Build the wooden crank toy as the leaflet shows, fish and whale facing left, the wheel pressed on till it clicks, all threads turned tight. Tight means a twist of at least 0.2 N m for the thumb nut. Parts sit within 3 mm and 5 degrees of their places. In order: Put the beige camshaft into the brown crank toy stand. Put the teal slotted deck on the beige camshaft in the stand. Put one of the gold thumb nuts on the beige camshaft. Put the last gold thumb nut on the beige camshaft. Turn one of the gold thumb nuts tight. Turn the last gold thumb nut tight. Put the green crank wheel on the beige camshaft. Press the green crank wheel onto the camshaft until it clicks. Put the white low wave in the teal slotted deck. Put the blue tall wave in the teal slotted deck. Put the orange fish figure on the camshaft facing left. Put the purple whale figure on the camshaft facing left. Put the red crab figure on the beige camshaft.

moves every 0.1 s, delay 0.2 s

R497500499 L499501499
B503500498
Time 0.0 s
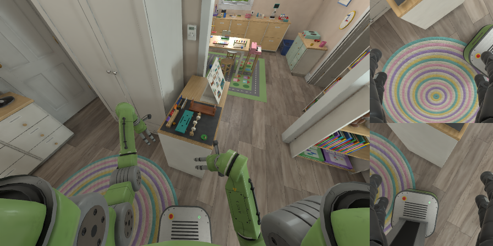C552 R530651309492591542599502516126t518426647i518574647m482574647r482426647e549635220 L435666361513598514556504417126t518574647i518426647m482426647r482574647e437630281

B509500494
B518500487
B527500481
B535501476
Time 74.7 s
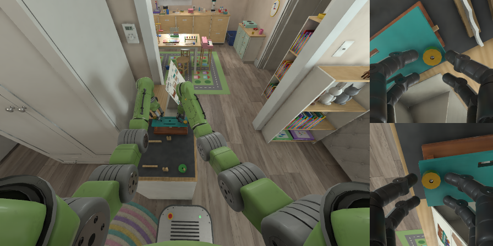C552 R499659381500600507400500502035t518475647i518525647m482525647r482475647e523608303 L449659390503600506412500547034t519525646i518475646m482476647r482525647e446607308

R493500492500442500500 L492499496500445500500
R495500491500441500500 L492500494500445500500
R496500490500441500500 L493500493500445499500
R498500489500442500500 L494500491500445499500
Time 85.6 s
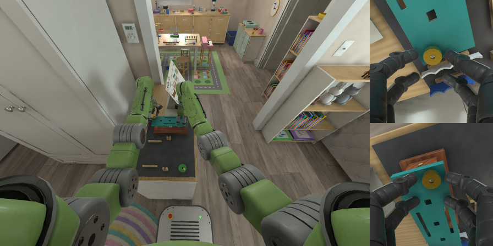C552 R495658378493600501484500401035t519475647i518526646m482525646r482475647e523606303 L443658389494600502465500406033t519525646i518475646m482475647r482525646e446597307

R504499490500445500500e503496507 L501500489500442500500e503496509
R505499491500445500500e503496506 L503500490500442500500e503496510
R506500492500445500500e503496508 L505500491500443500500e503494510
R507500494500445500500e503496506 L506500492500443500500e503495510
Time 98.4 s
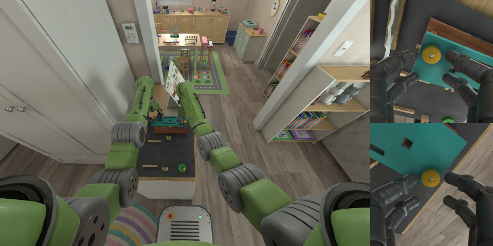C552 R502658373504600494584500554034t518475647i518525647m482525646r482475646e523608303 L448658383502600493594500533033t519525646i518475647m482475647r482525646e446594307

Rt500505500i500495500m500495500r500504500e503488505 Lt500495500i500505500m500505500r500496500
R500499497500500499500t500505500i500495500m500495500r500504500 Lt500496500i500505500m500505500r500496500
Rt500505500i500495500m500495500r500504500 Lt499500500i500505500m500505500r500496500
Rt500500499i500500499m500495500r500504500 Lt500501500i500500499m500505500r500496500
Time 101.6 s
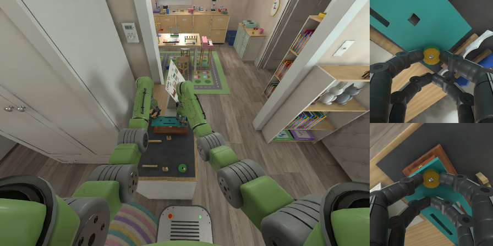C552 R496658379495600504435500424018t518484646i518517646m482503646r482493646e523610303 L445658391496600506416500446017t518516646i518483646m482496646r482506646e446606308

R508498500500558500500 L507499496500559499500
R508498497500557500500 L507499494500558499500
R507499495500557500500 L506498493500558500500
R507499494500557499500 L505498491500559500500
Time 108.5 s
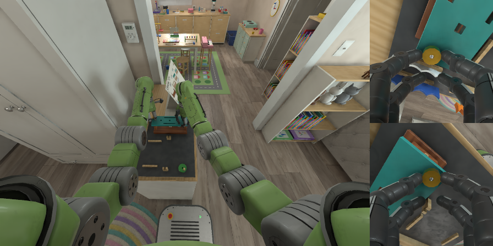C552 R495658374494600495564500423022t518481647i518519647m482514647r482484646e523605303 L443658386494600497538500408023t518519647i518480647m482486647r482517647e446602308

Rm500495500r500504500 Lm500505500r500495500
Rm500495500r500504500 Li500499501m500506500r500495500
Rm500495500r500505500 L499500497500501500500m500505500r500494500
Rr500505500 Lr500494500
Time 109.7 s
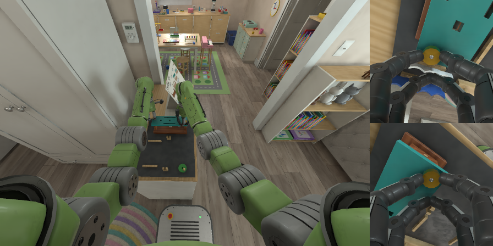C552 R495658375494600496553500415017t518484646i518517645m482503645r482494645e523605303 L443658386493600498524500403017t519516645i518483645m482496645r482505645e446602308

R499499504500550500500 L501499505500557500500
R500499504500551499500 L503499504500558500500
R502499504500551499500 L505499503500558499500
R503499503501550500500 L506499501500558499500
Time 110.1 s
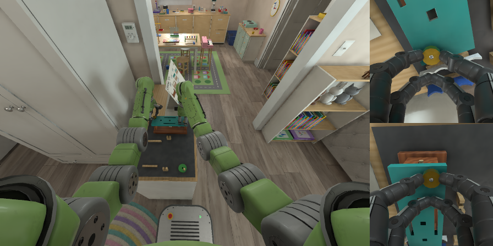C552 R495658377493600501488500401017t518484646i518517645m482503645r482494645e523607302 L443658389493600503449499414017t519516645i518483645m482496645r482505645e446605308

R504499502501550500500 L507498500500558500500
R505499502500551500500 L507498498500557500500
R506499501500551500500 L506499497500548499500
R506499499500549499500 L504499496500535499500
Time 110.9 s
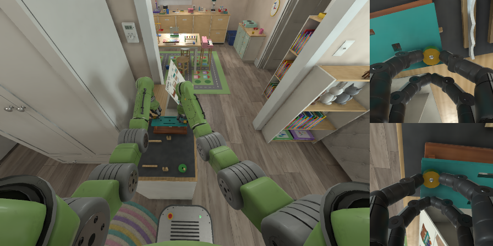C552 R499658381500600507400500496017t518484646i518517645m482503645r482494645e523609303 L448658391501600506404500527017t519516645i518483645m482496645r482505645e446607308

hold
R499499497500500500500
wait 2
R501498496500512500500 L501498496500512500500
R502498496500524500500 L503498496500524500500
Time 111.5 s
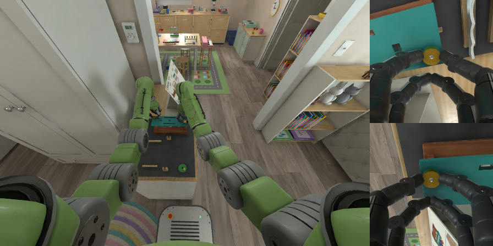C552 R499658381500600507400500506017t518484646i518517645m482503645r482494645e523609303 L448658391502600506404500527017t519516645i518483645m482496645r482505645e446607308

R503499496500529499500 L504499495500528499500
R503498496500527499500 L503499494500527499500
R502498497500517500500 L502499495500517500500
L501499496500506500500
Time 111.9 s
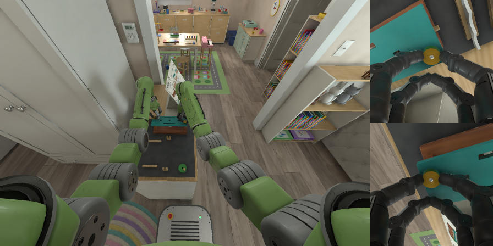C552 R500658381503600506406500534016t518484646i518516645m482503645r482494645e522609303 L449658391504600506415500553017t519516646i518483645m482496645r482505645e446607308

hold
hold
R501499496501512500500 L501499495500512500500
R502499495501524500500 L502499494500524500500
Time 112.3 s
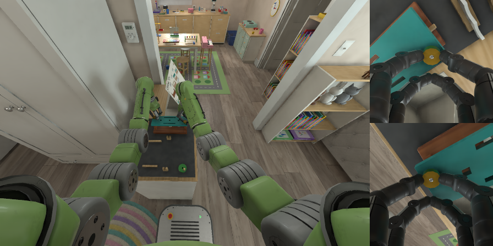C552 R501658381503600506412500548016t518484646i518516645m482503645r482494645e523609303 L450658391504600505424500565017t519516646i518483645m482496645r482505645e446608308

R503499494500529499500 L502498493500528500500
R502498494500528499500 L502498493500527500500
R501498495500518500500 L501499494500517500500
hold
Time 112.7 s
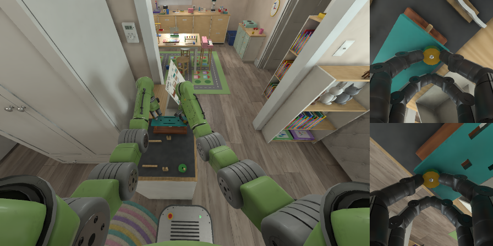C552 R502658380505600505429500570016t518484646i518516645m482503645r482494645e522610303 L450658390506600504445500584017t519516646i518483645m482496645r482505645e446608309

hold
R501498496500512500500i499461476 L500499494499512500500
R502498494500523500500i499461476 L501499492499524500500
R502498493500528500500i499461476 L501499492500529500500
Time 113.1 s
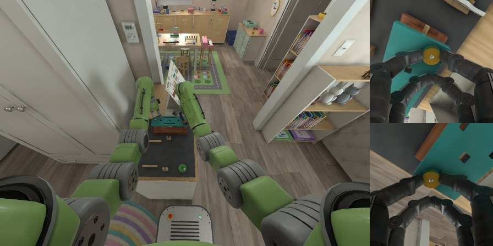C552 R502658379506600504441500580016t518484646i518516645m482503645r482494645e522610303 L451658389506600503459499591017t519516646i518483645m482496645r482505645e446608308

R501498493500526500500t501529484i499461476 L500499492500527499500
R499498494500517500500i498461476 L501499493500517499500t499471484i501538477
Ri498461476 Li501537477
Ri498461476 Li501536478
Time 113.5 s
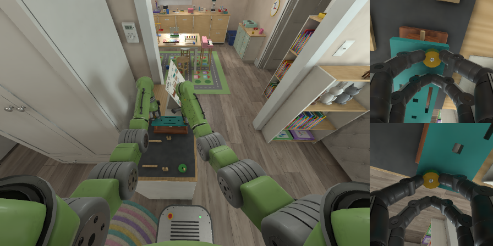C552 R503658378507600502473500596016t517484646i518516645m482503645r482494645e523610303 L451658388507600500496500600015t520516646i518485645m482496645r482505645e446608309

Rt502529484i498461476 Li501536478
Rt501522489i498469484m500469479r500531481 Lt499477489i501529485m500531480r500470481
Rt500508497i499488496m500488494r500511495 Lt500492497i500511496m500512495r500489495
Rt500499500i500501500m500501500r500499500 Lt500501500i500500501m500499500r500501500
Rt500499500 Lt500501500i500499500
Rt500499500i500502500m500501500r500499500 Lt499501499i500499499m500499499r500501499
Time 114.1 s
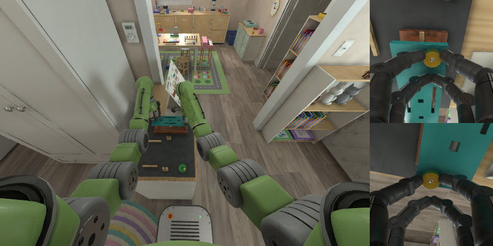C552 R503658378507600501478500598018t517483646i518517646m482504646r482493646e523610303 L451658387507600500501500600017t520517646i518485646m482495646r482506646e446608309

Rt500499499i500502499m500501499r500499499 Lt499501499i500498499m500499499r500501499
Rt500495500i500505500m500506500r500494500 Lt499504500i500495500m500493500r500506500
Rt501490500i500509500m500516500r500485500 Lt499509501i500490501m500484501r500515501
R501499497500498499500t501492501i500507501m500518501r500486501 L499500496500498500500t499509501i500492501m500483501r500515501
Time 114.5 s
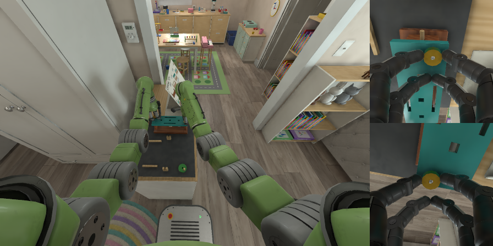C552 R503658378507600501479500598023t517480646i518519645m482506646r482491646e522610303 L451658388507600500501500600023t520521646i518482645m482493646r482509645e446608309

R501499499500488499500t501497501i500503501r500490501 L500499499500489500500t499504501i500496501e504494507
R501499501500478500500t501502500i500499500 L501499501500477500500t500499500
R501500500500483500500i500498500r500498500 L499500503500464500500t500496500i500501500
Rt500502500i500499500 L497499503500457500500r500501500
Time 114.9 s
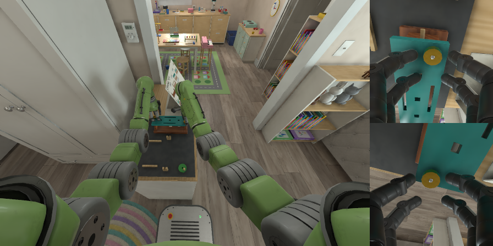C552 R503657379507600502467500594038t518472647i518526646m482523647r482477647e522609304 L452657388507600501490500599039t518529647i518474647m482477647r482523646e446608309

Rr500499500 L497499501500461500500
L497500500500470499500
L498500498501483499500
L498500497
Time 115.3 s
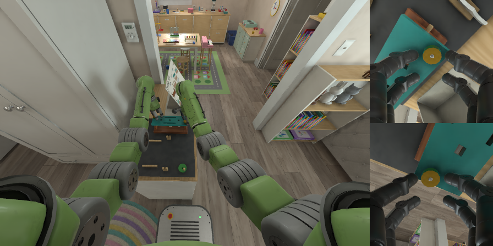C552 R503657379507600503457500590034t518475647i518525646m482525647r482476647e523609303 L451657391505600504438500578034t519525647i518475646m482475647r482524646e447607309

L499500497500500500500
hold
hold
R500499497500498500500t500503500i500498500m500497500r500503500 L499500496500499500500t500497500i500502500m500503500r500498500
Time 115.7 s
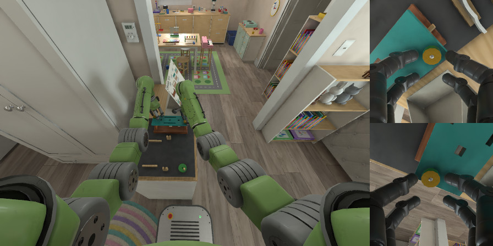C552 R503657379507600503458500591034t518475647i518525646m482525647r482475647e523609304 L451657391505600505431500572034t519525647i518475646m482475647r482524646e447607309

R499499497500497500500t500505500i500496500m500495500r500505500 L499500497500498500500t500495500i500505500m500505500r500496500
Rt500505500i500496500m500495500r500505500 Lt500495500m500505500r500496500
Rt500505500i500496500m500495500r500505500 Lt500495500i500505500m500505500r500496500
Rt500505500i500496500m500495500r500505500 Lt500495500i500505500m500505500r500496500
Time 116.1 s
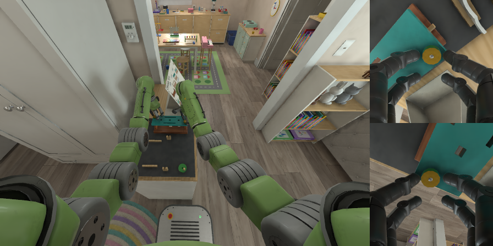C552 R503657379506600503455500590028t518479647i518523646m482521647r482478647e523609304 L451657391505600505430500571028t519522647i518478646m482478647r482522646e447607309

Rt500501500i500496500m500495500r500505500 Lt500495500i500505500m500505500r500496500
Ri500496500m500495500r500505500 Lt500499500i500499500m500505500r500496500
Ri500496500m500495500r500505500 Lt500500499i500499500m500505500r500496500
Ri500501500m500495500r500505500 Lm500505500r500496500
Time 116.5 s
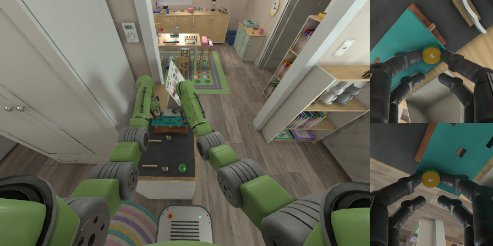C552 R503657379506600503455500589022t518481647i518519646m482516647r482484647e523609304 L451657391505600505430500571021t519518647i518481647m482484647r482518646e447606309

Rm500494500r500505500 Lm500505500r500496500
R501500496m500494500r500505500 Lm500505500r500496500
Rm500494500r500505500 Lm500505500r500495500
R500499497m500495500r500505500 Lm500505500
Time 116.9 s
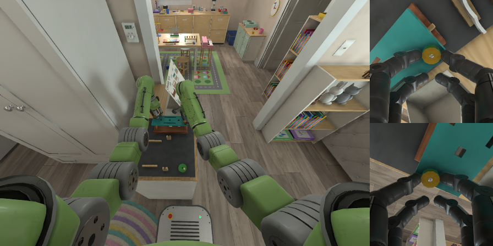C552 R503657379506600503455500589023t518480647i518519647m482510647r482490647e523609304 L451657391505600505430500571023t519519647i518480647m482490647r482513646e447606309

R500499497500501500500t500508498i500490497m500491496r500509496 Lm500504500r500495500
Rt500520492i500473489m500475485r500524486 L500500496500501500500r500495500
Rt500530485i500461478m500463472r500537473 Lr500495500
Rt500531482i500459474m500461469r500538470 Lt500489496i500517494m500517491r500485492
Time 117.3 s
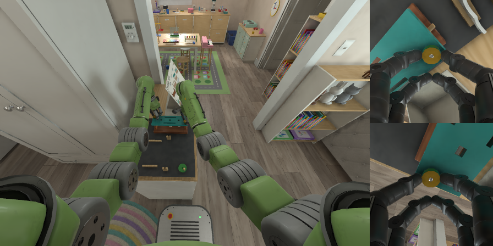C552 R503657379506600503456500590020t518482647i518518646m482505647r482494647e523609303 L451657391505600505430500571023t519519647i518480647m482494647r482509647e447606309

R500499497501501500500i500459474r500539470 L499500496500501500500t500480491i500529486m500529482r500474483
R500499496501510500500r500538471 L500499495500509500500t500482492i500525488m500526484r500477485
R500498495500517500500t500530483 L501499495500517499500t500482493i500524489m500526485
R500498495500513500500 L500499495500513499500t500479491i500527487m500529482r500473484
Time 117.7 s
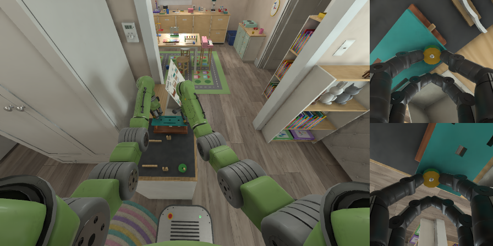C552 R504657379506600503459500591017t518484646i518517646m482504646r482495645e523610303 L451657391505600504432500574017t518517646i518484646m482496646r482506646e447606309

hold
Lt499478490i500530485m500531480r500471482
Lt499476488i500534482m500534476r500468478
R500498497500501499500 L499499496500502500500t499472485i500539477m500539470r500463473
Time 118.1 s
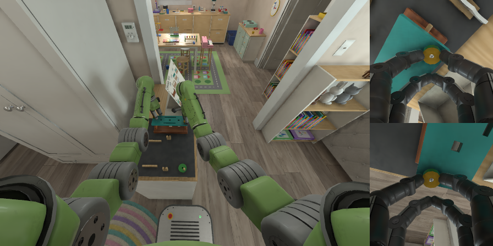C552 R504657378506600502472500596016t518484646i518517646m482504646r482495645e523610303 L451657390506600504444500583017t519516646i518484646m482496646r482506646e447607309

R500498496500508499500 L500499495500508500500t499471484i500540475m500540469r500462471
R500498495500514500500 L500499494500514500500
R500499495500511500500 L499499494500511500500m500539469
hold
R500498497 L499499496
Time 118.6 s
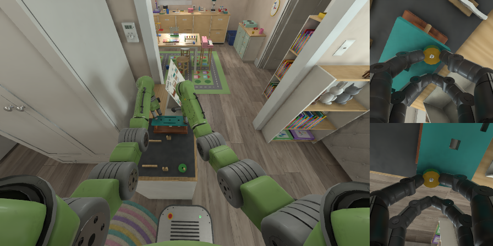C552 R504657378507600501482500598016t518484646i518517646m482504646r482495645e523610303 L451657390506600503453500588016t519516646i518484646m482497646r482506645e447607309

hold
R500498497500502500500 L499499496500502500500
R500499495500509500500 L500499495500510500500
R500499494500516500500 L500499494500517500500
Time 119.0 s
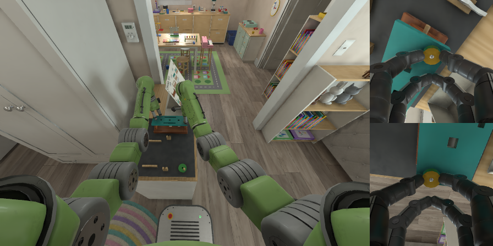C552 R504657378507600501486500599016t517484646i518516646m482504646r482495645e523610303 L451657390506600503456500590016t519516646i518484646m482497646r482506645e447607309

R500498495500512500500 L500499494500513500500
R500498496500505500500
hold
hold
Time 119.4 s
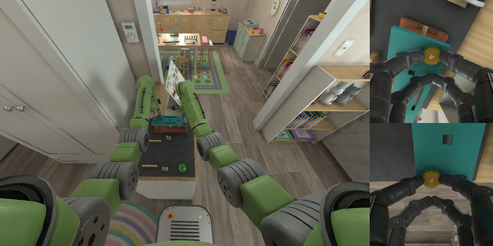C552 R504657377507600500501500600016t517484646i518516646m482504646r482495645e523610303 L452657389506600502472500596016t519516646i518484646m482497646r482506645e447607309

R500498496500509500500 L499499495500509499500
R500498495500515500500 L499499494500517499500
R500498495500511500500 L499499494500513500500
Ri499459474
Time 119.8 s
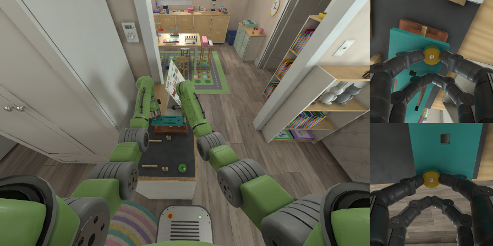C552 R504657377507600499509500600016t517484646i518517646m482504646r482495645e523610303 L452657389507600501480500598016t519516646i518484646m482497646r482506645e447607309

Ri499459474
Ri499459474
Ri498459474 L499499496500502500500
R500498497500496500500i498459474 L500499495500508500500
R500498498500492500500i498459474 L500499494500512500500
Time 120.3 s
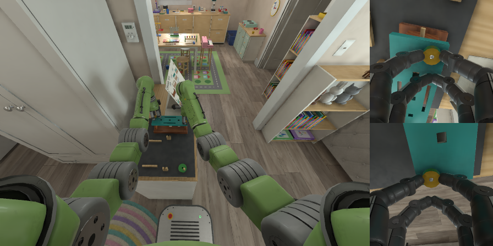C552 R504657376507600499515500599016t517484646i518516646m482504646r482495645e523610303 L452657388507600501487500599016t519516646i518484646m482497646r482506645e447607309

Rt502529484i498459474 L499499494500509500500
Ri498459474 L499499495
R500498497501500500500i498459474
Ri498459474 L499499496500501499500
